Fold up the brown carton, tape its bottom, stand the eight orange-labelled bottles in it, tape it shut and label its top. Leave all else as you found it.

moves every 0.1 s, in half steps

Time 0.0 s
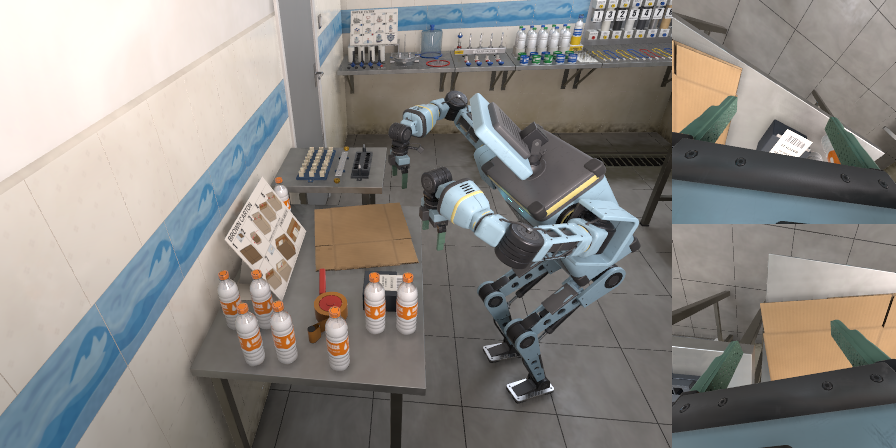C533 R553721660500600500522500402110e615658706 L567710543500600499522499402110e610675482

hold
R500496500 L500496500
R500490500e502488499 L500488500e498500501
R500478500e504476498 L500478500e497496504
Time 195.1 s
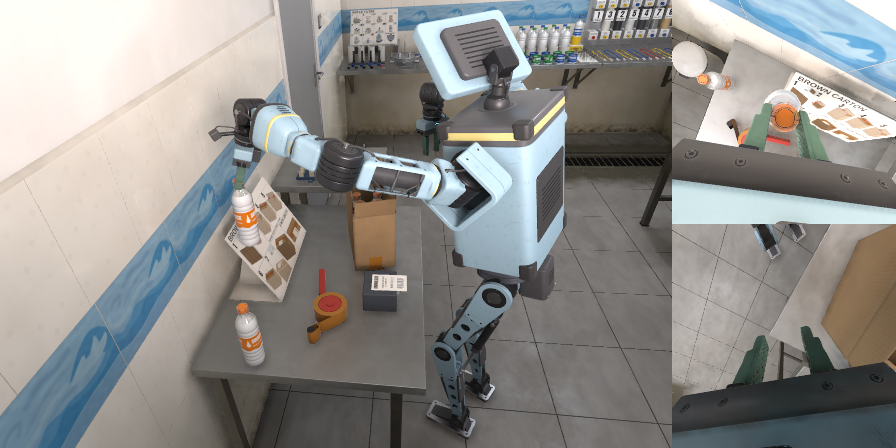C533 R578672622502600498417501444042e633600673 L423637527466594497492501600031e497607478

L548416554e509460529
L556430561e511462528
L563450568e507468530
L567462573e510470526
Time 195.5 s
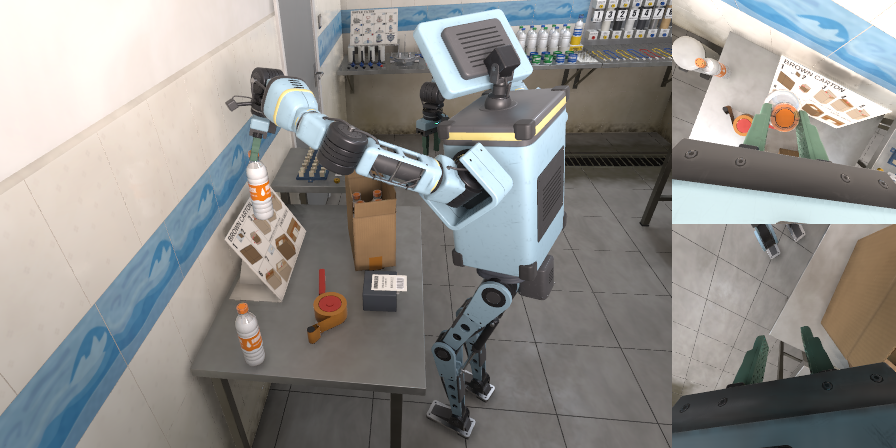C533 R578672622502600498417501444042e633600673 L436624540466594497492500600031e499599484

L572478577e506480528
L572486577e506480531
L573496579e506480536
L573498579498500501500e507480542
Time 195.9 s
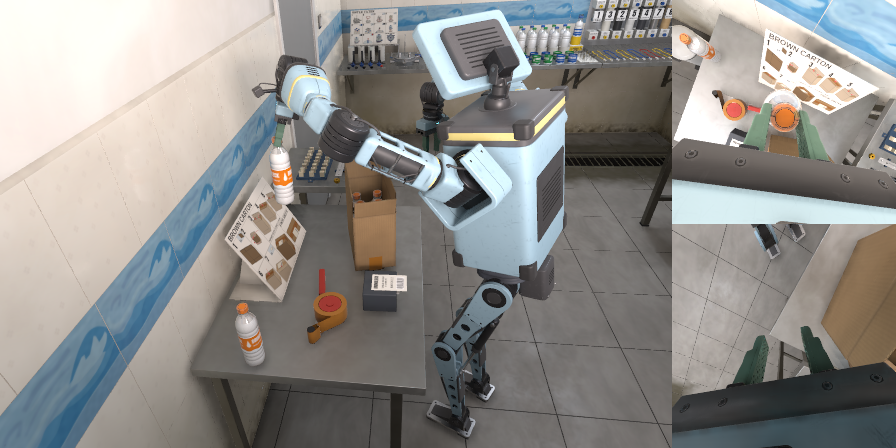C533 R578672622502600498417501444042e633600673 L451623557466594497492500600031e500595491

L576496579e509480545
L576496579e510480552
L575498578e513480557
L573498579500500500500e514484559
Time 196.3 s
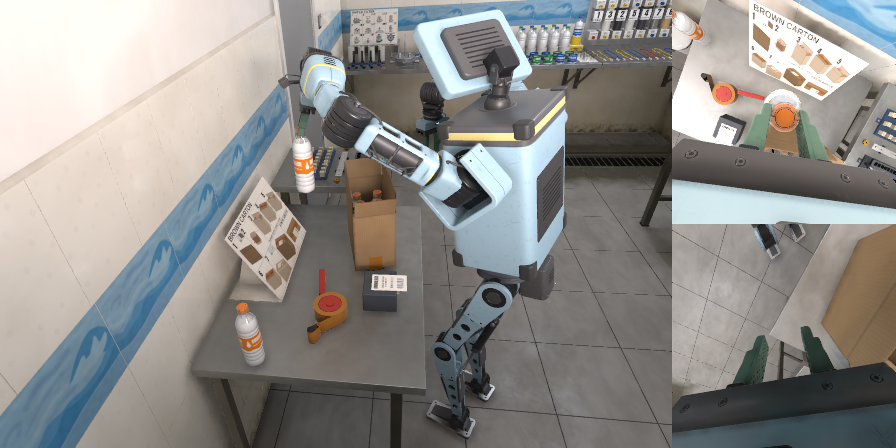C533 R578671622502600498417501444042e633600673 L467623574466594496492501600031e502591502

L573496579e517484564
L573498579e522482565
L575496578e528482567
L575496578e530486575
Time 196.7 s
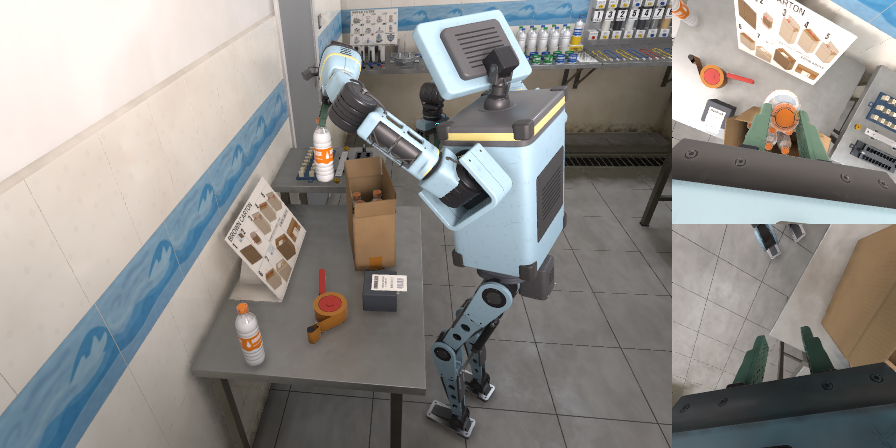C533 R578672622502600498417501444042e633600673 L483623592467594497492501600031e506587516

L575494578e534488575
L574498580e540492576
L574498580e543496574
L573494579e549498576
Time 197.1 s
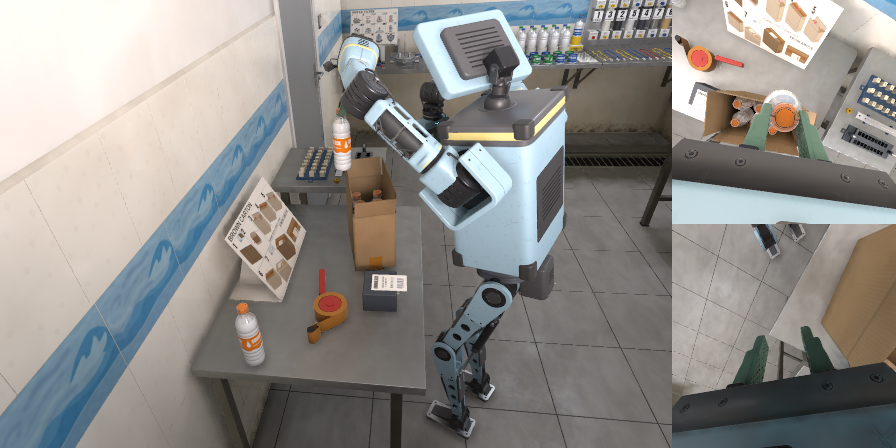C533 R577672622502600498417501444042e633600673 L499623609467594497492501600031e514585533

L574502576e549508581
L568500570e555504570
L543500545e536506544
Le513502516
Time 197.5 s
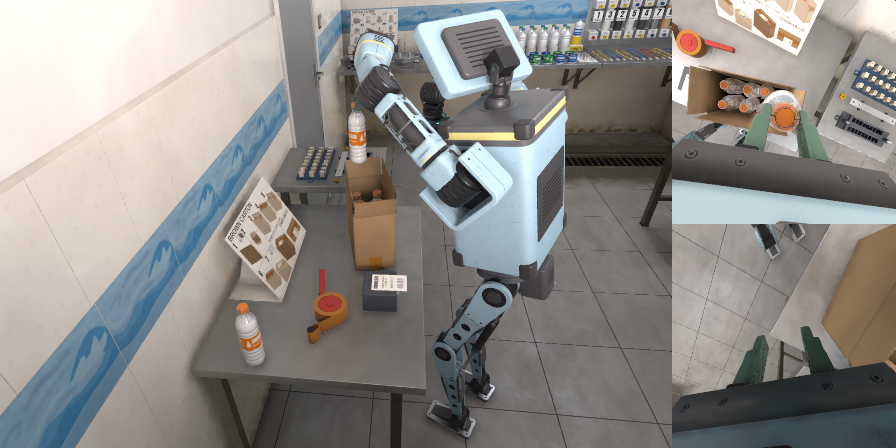C533 R578672622502600498417500444042e633600673 L511623622467594496492501600031e524587547

hold
hold
hold
hold
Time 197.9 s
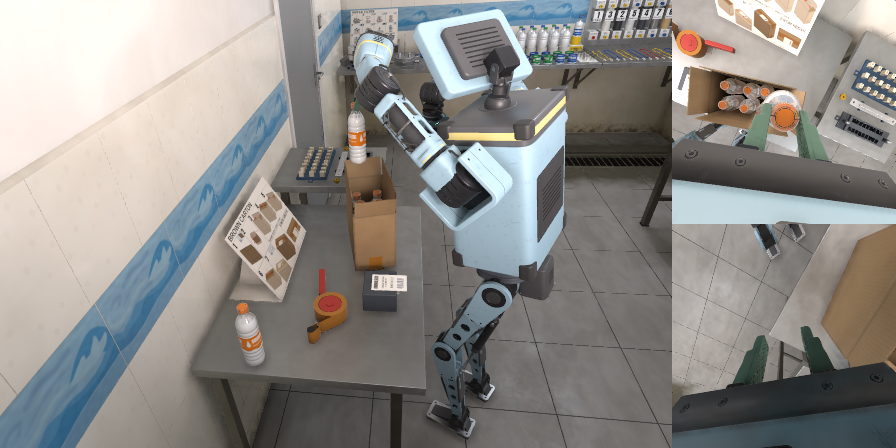C533 R578672622502600498417501444042e633600673 L510623621467594497492501600031e524587547

L499538503
L495580503
L490602503e468536499
L488598507e477532504
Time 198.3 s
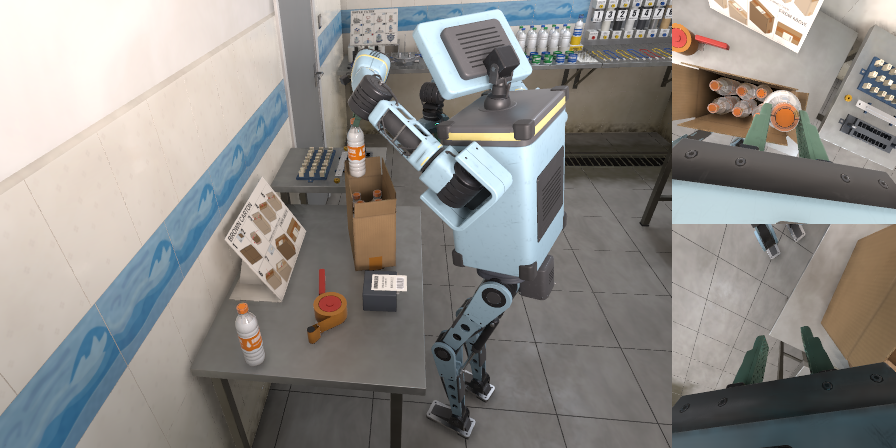C533 R577672622502600498417501444042e633600673 L508641622467594497492500600031e519592547

L490598508e479538507
L496596505499500503500e482538508
L498596501e482540510
L499600498e483542511
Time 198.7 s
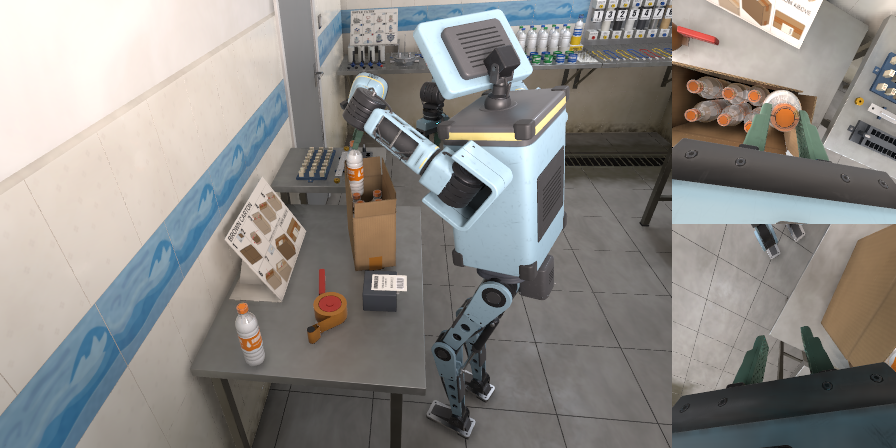C533 R578672622502600498417501444042e633600673 L507663623466594497492500600031e514601549

L500600500e486542512
L502596499e489542513
L502596499e492546514
L502596499500502500500e494548515
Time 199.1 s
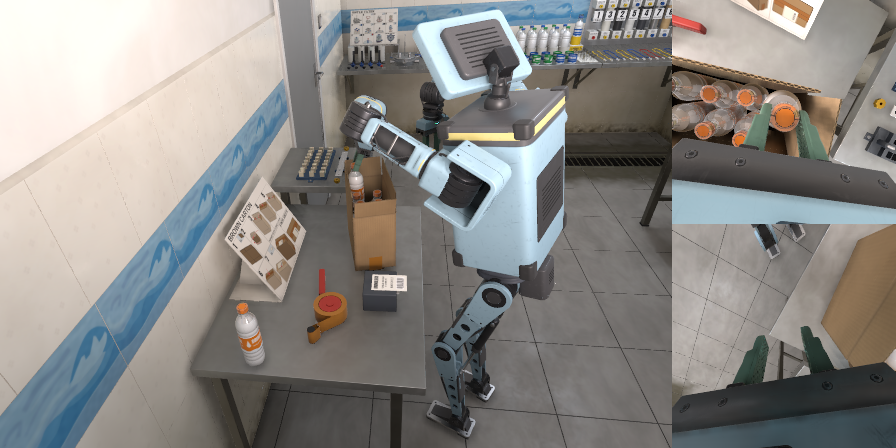C533 R578671622502600498417500444042e633600673 L507684623466594497492500600031e511610551

L502598499e497550515
L502594499500500500500e498550517
L502570499e499540514
L502542499500500500511e500524509
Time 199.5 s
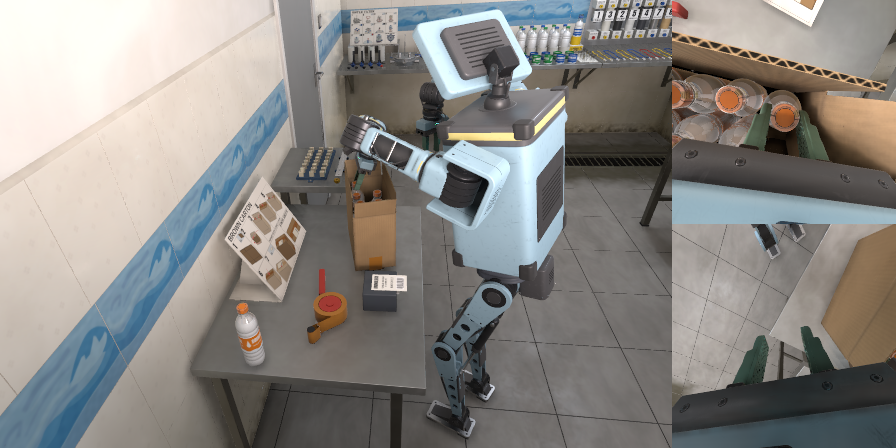C533 R577672622502600498417501444042e633600673 L506703623466594497492500600031e511621554

L500516500
hold
L502504499
L500494500
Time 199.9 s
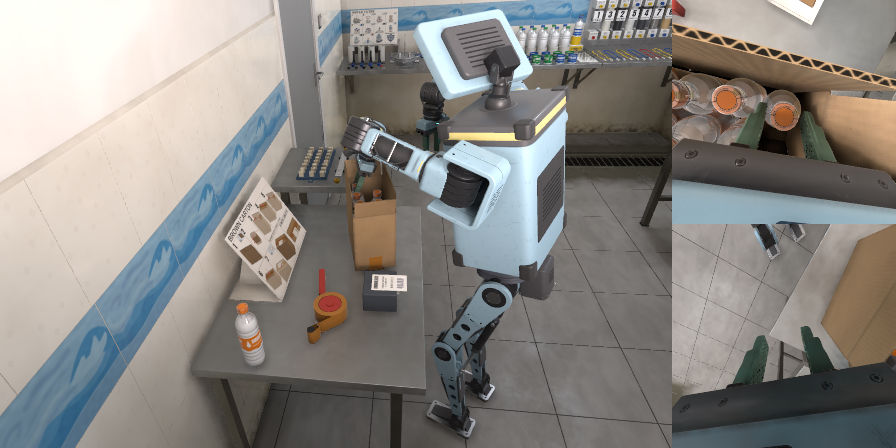C533 R578672622502600498417501444042e633600673 L507704623466594498492500600042e511622555

L500456500
L500416500500500500523
L499394498e504440482
L496396493500496500500e505440479
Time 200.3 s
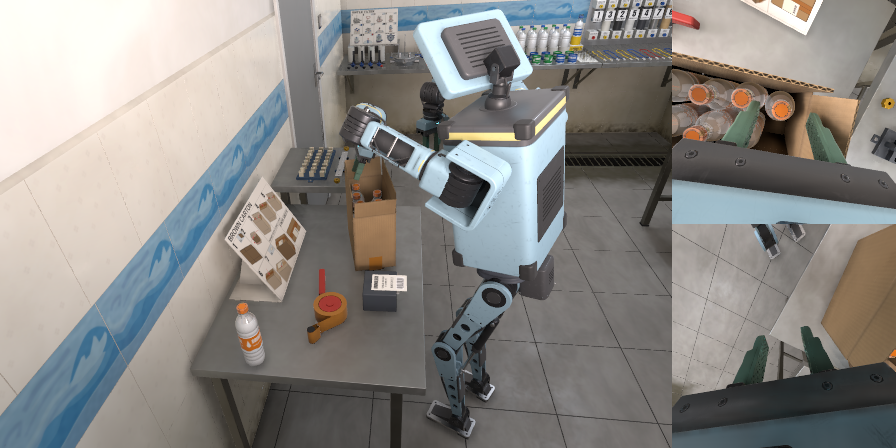C533 R578671622502600498417501444042e633600673 L506686623466594498492499600064e511614552

L483410468506480499500e489444458
L467436440511462496500
L453462419516452496500
L449484407518448495500
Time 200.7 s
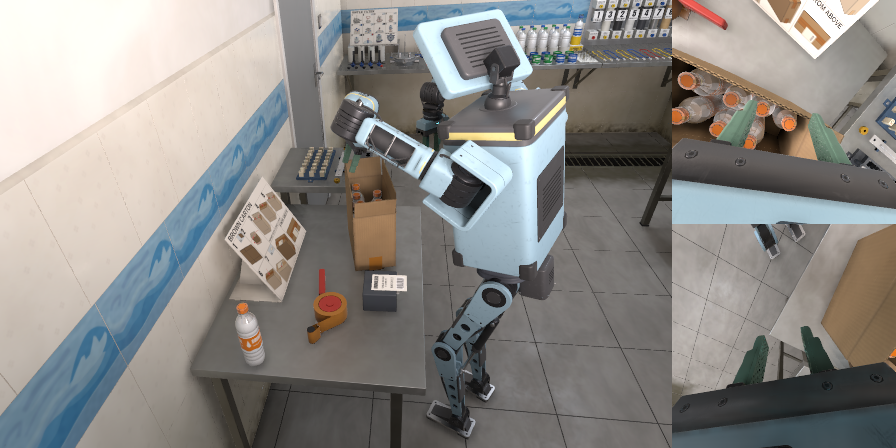C533 R578672622502600497417500444042e633600673 L499674609469595497464491593065e505605539

L447496404518448495500e458486402
L448500405516448496500e467488402
L448502405515448494500e472494403
L448500405513448495500
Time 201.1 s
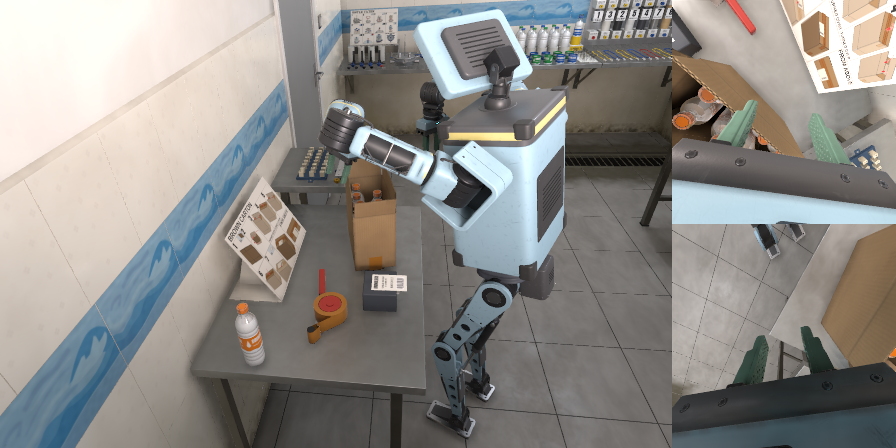C533 R578672622502600497417500444042e633600673 L488674589474597498431483571065e498602517

L448502405513446495500
L448498405513446495500
L450500404512448493500e495510403
L450500404511448494500e500512409
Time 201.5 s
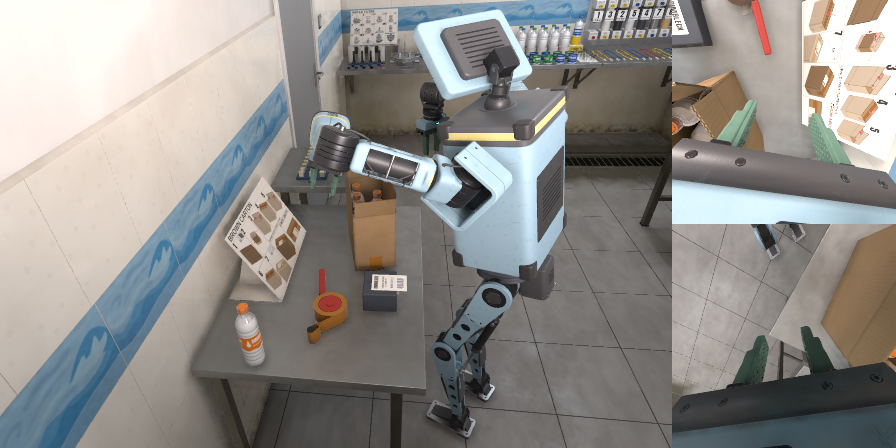C533 R578672622502600498417500444042e633600673 L477674568479598499409481536065e495605495

L449500407511448494500
L448502405509446495500e502538412
L447500404509446495500
L448500405509446495500
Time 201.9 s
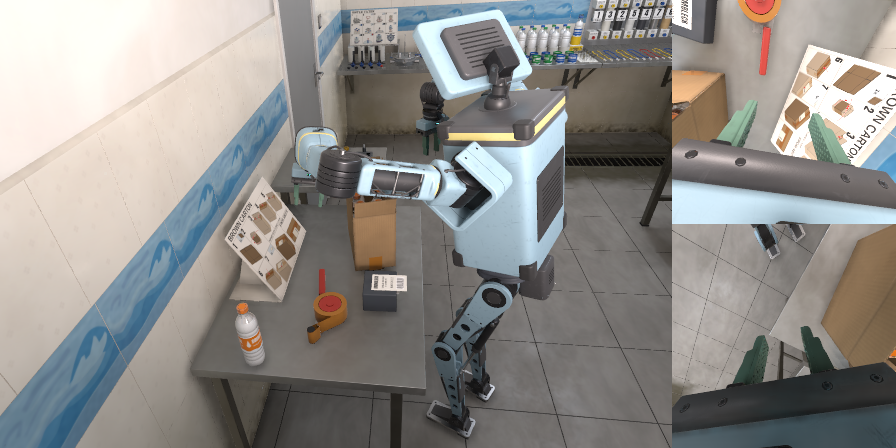C533 R578672622502600498417500444042e633600673 L466674547484599499401484496065e496611476

L448498405507446496500
L449500407506448494500
L449500407506448494500
L448500405506446494500
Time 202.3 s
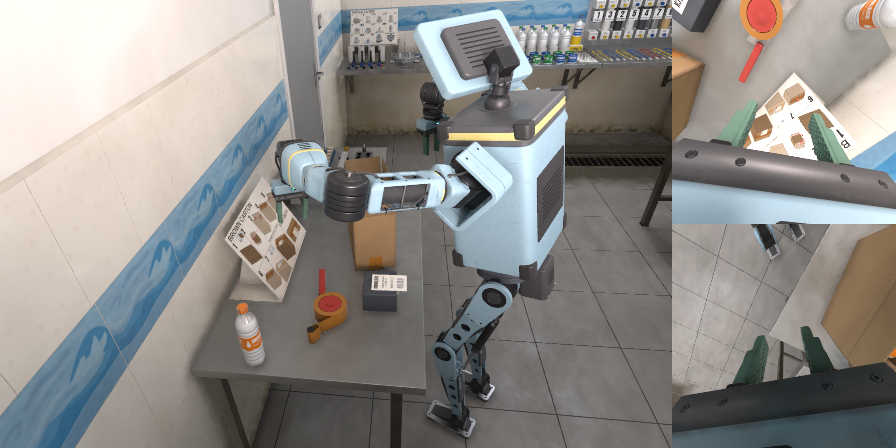C533 R578672622502600498417500444042e633600673 L454674527489599499410489457065e500618462

L448502405506444494500
L448504405504446495500
L451506406502446495500
L449508407502446495500
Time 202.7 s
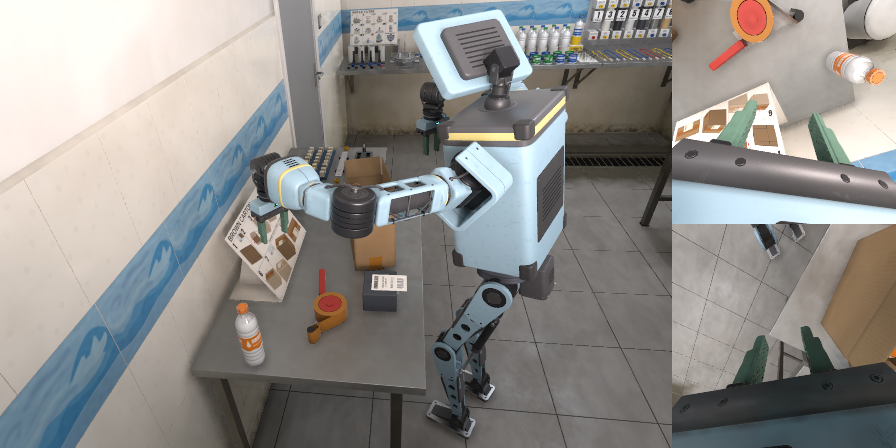C533 R578672622502600498417500444042e633600673 L443675506494600499435496424065e503623454

L449514407502446495500
L449518407502446495500
L449520407502446495500
L449522407502446495500e490496515
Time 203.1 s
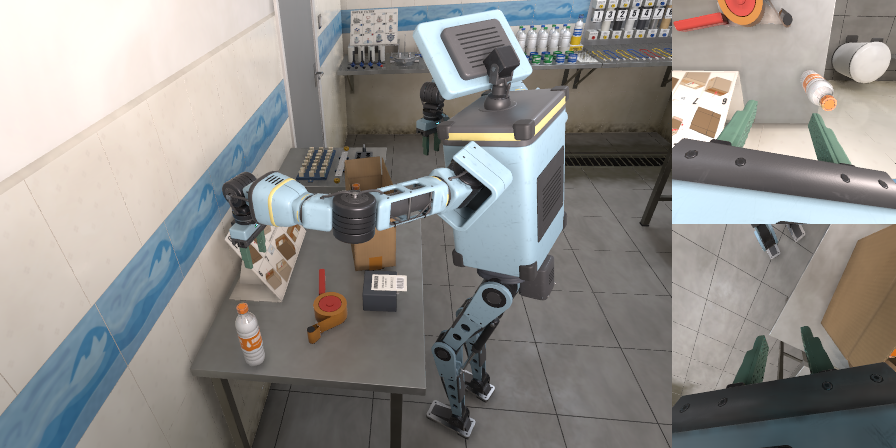C533 R578672622502600498417500444042e633600673 L432679485499600500471500404065e503626453

L450524409500446496500e485504522
L453530414498450496500
L465558432497460495500
L474570457499472498500
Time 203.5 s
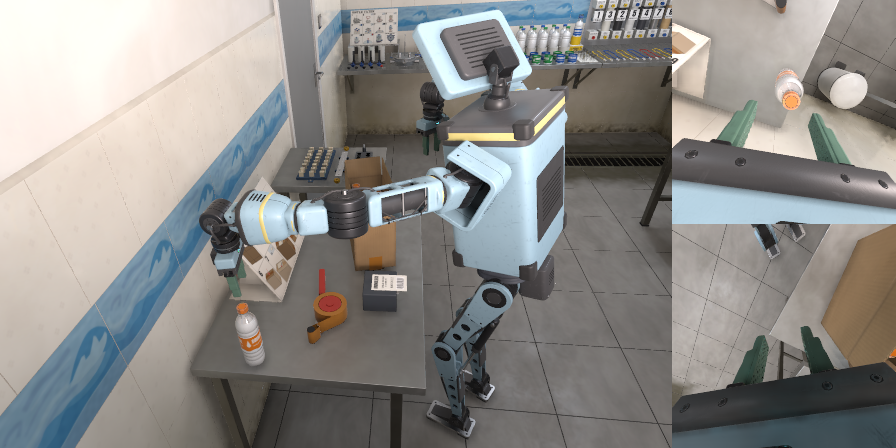C533 R578672622502600498417501444042e633600673 L424688469503600501504500400065e499628459

L487552480498486501500
L497518495498496501500
L500500500
hold
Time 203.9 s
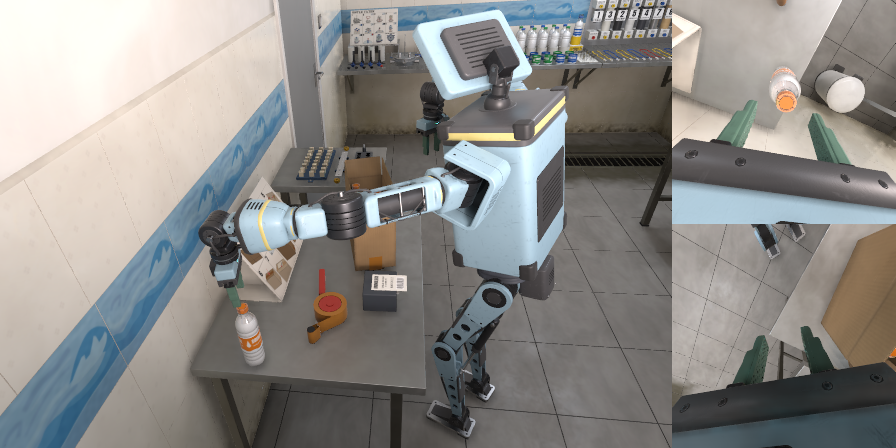C533 R578671622502600498417500444042e633600673 L423693467503600500508500400065e498631462

hold
hold
hold
L501524497
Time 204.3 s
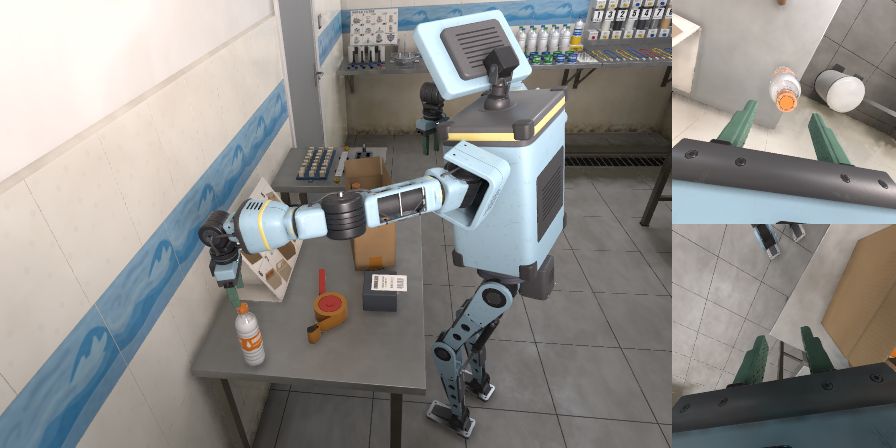C533 R578672622502600498417501444042e633600673 L422693467503600500508500400065e498631462

L502548495
L500560496
L499554498
L500534500
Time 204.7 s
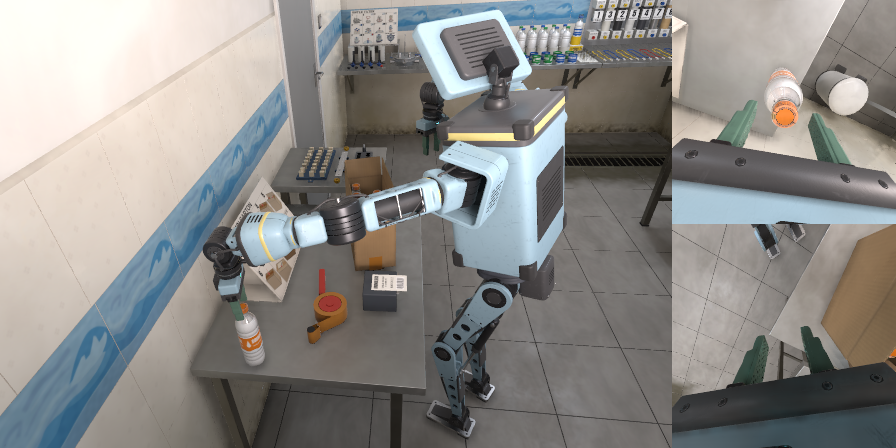C533 R578672622502600498417501444042e633600673 L423705467503600500508500400065e497636463

hold
hold
L500500500500500500460
L500500500500500500460
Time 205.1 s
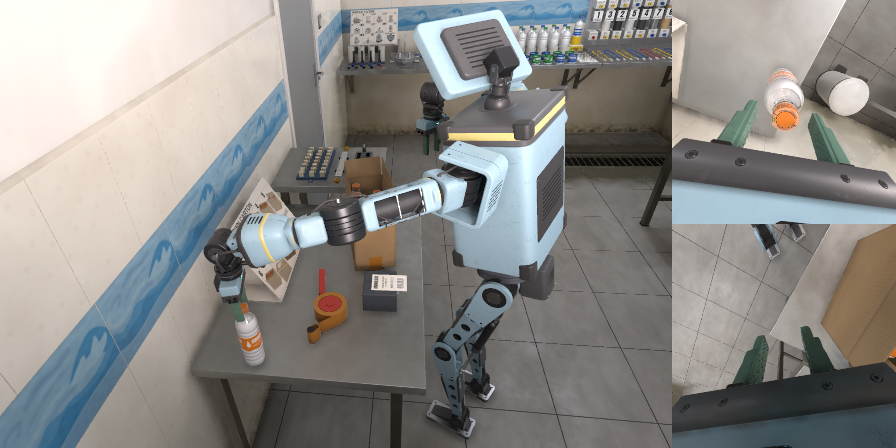C533 R578672622502600498417501444042e633600673 L423706467503600500508500400057e497636463

L500500500500500500460
L500500500500500500473
hold
L500500500
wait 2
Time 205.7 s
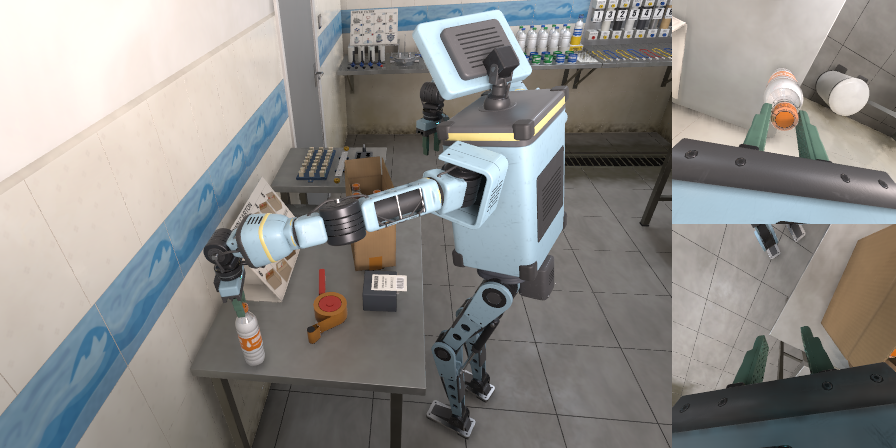C533 R578672622502600498417501444042e633600673 L422706467503600500508500400031e497636463

L501452502
L504406507
L512384523e515450478
L524390535
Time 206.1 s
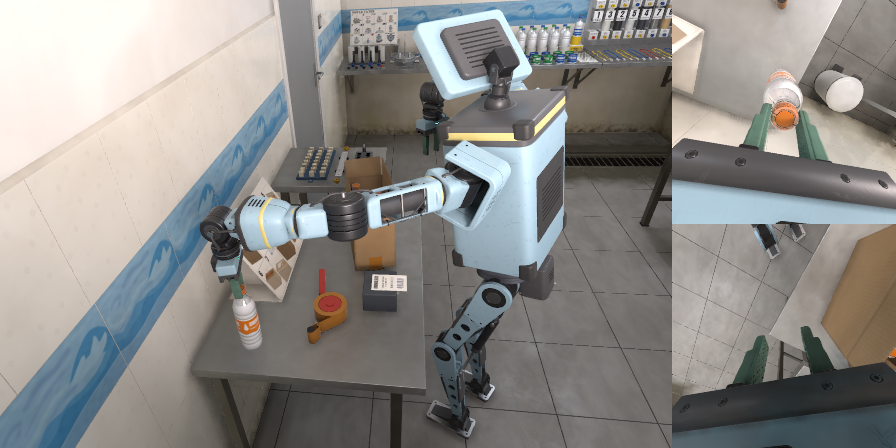C533 R578671621502600498417501444042e633600673 L424687469503600500508499400031e499630460

L528394546
L530404550
L532404553
L533402555
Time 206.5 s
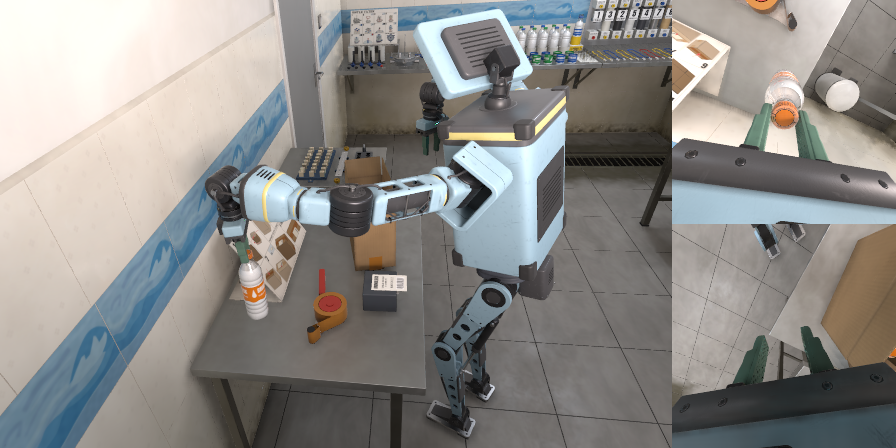C533 R577672622502600498417501444042e633600673 L431666480503600500508499400030e502624456

L533402555e506468503
L533404555e505464509
L534404554e501462515
L534402554e502460520
